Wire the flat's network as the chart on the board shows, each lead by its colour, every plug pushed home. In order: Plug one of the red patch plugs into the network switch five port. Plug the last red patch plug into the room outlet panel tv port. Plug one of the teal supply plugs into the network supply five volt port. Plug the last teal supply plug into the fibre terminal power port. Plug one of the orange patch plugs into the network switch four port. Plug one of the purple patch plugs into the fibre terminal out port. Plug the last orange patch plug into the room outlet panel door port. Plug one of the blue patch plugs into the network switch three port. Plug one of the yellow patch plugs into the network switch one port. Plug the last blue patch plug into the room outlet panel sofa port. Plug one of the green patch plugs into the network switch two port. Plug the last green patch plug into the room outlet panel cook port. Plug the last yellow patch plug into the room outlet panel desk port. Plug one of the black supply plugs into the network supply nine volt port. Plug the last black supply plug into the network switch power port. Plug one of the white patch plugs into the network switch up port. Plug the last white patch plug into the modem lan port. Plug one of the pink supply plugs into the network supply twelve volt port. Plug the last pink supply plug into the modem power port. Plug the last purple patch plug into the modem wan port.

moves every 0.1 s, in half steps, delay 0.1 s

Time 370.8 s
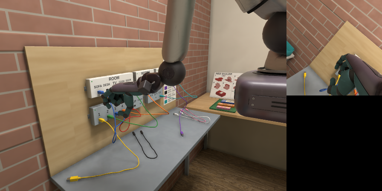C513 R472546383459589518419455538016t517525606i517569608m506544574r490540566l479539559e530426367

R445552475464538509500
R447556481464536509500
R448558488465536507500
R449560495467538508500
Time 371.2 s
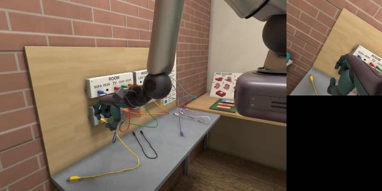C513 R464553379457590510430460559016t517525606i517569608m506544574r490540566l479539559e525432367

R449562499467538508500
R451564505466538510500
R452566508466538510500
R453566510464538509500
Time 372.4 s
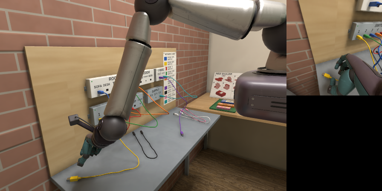C513 R439590383446583491482499598016t517525606i517569608m506544574r490540566l479539559e508470377

R480574517
R487560514
R493538510
R497520505500500500500
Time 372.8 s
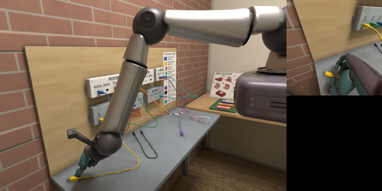C513 R436601385445583491484500599016t517525606i517569608m506544574r490540566l479539559e507481377

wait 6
R504498500
hold
hold
hold
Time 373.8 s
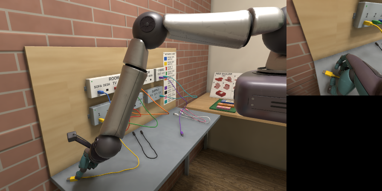C513 R436602385445583491483500599016t517525606i517569608m506544574r490540566l479539559e507482377

R488512505
R478526509
R470542512
R471546510
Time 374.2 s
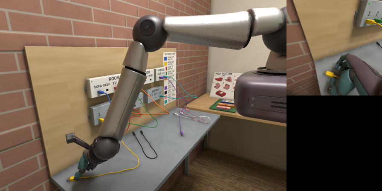C513 R433605386445583491484500599016t517525606i517569608m506544574r490540566l479539559e506486377

R480544508
R491536505
R498524504
hold
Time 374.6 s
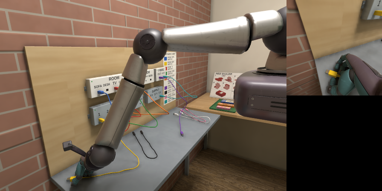C513 R430611387445583491484500599016t517525606i517569608m506544574r490540566l479539559e506492376

hold
hold
hold
Rt500504500i500495500
hold
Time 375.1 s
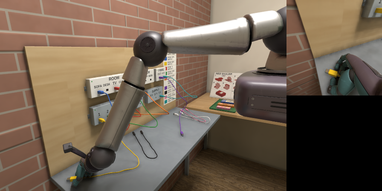C513 R430613387445583491483500599015t517526606i517568608m506544574r490540566l479539559e507494376

Ri501495500
Rt501502500i501495500
Rt501502500i501495500
Rt500502500i500495500
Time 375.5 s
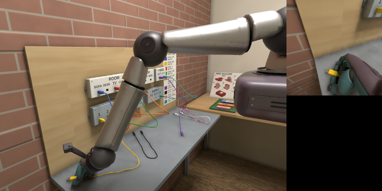C513 R430613387445583491483500599008t518530606i518561608m506544574r490540566l479539559e507494376

Rt500503500i500495500
Rt500504500i501495500
Rt500504498i501495497
Rt501515492i503485490m500500498r500501498l500501498
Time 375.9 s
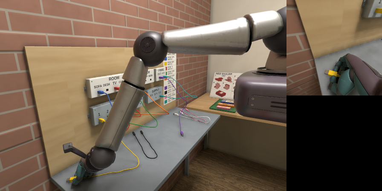C513 R430612387445583491483500599004t517532607i519558609m506544574r490540566l479539559e507494376

Rt503525485i505477482m500500497r500500497l501500497
Rt504527482i506474479m500500497r500500497l501501497
Rm500500497r500500497l501501497
Rm500500497r500500497
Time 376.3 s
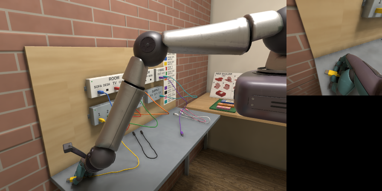C513 R430612387445583491483500599003t518533607i519558609m506544570r490540562l479540556e507494376

Rm500500497r500500497l500500498
Rm500500497r500500497l500500498
hold
Rm500500497r500501497l500501498
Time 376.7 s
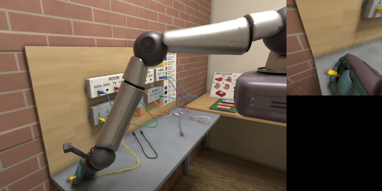C513 R430612387445583491483500599003t518534607i518559609m506544567r490540559l479540553e507494376

hold
R503496499
R507478495m500501498r499501499l500501499
R517458488500502500500
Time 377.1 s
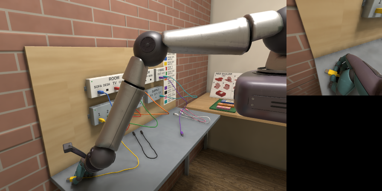C513 R430612387445583491483500599003t519534607i518558609m506544564r490541557l478541552e506494376

R539438470499506502500
R566430452499510502500t502526481r500501499
R589428432499516502500
R604426424499522502500
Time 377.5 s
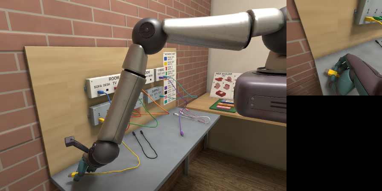C513 R438602381444583493488500599003t519534607i518559609m506545563r490542556l478542551e506482375

R612422426498526504500
R617416439500530504500
R617408457500532504500
R617402475501532503500
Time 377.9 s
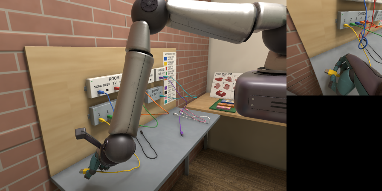C513 R455590371442581501503501600003t519534607i518559609m506545563r490543556l478542551e507469370

R615396492501532503500
R614392505501532503500
R610390516500532504500
R606388525502534505500
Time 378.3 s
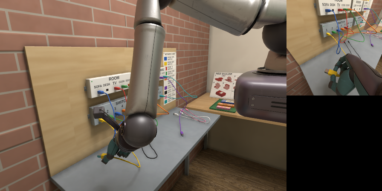C513 R472574371442580511519501598003t519534607i518559609m506545563r490543556l478542551e512454371

R600388538502534505500
R593388550503534504500
R583390567501534503500
R571392582503532504500
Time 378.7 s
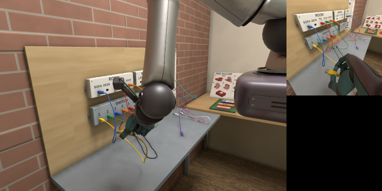C513 R486557378442579522536500593003t519534607i518559609m506545563r490543556l478542551e521439375

R557398597503532504500
R546404607503532504500
R531412618501528503500
R514418625501522503500
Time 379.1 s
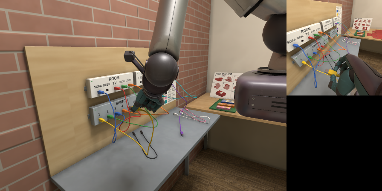C513 R494541394445577532551500586003t519534607i518559609m506545563r490543556l478542551e534425381

R490430629
R465442630
R444460619
R430474606
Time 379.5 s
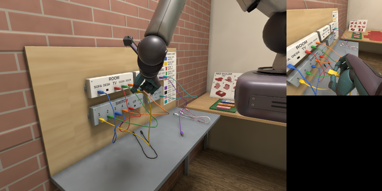C513 R490532414447577535556501583003t519534607i518559609m506545563r490543556l478542551e545418387

R427486589
R428492574
R436496562
R442500554
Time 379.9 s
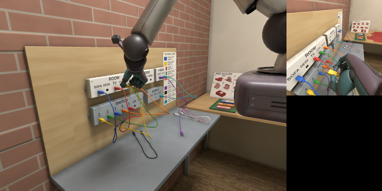C513 R478530427447577535556500583003t519534607i518559609m506545563r490543556l478542551e543421392

R449504549
R454510544
R460516541
R464524536
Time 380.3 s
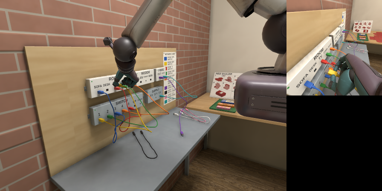C513 R470532434447577535556500583003t519534607i518559609m506545563r490543556l478542551e540426395

R471528532
R475530528
R480530523
R483528521
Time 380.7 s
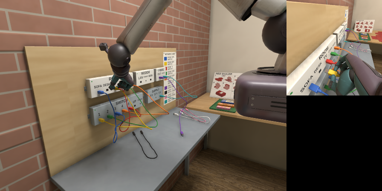C513 R465537439447577535556500583003t519534607i518559609m506545563r490543556l478542551e536431398

R488520514
hold
hold
hold
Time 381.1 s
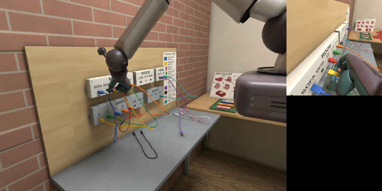C513 R464539440447577535556500583003t519534607i518559609m506545563r490543556l478542551e534434399

hold
R496498503500498500500t501526481i506473478r500501500
R491498505500496500500
R488498505
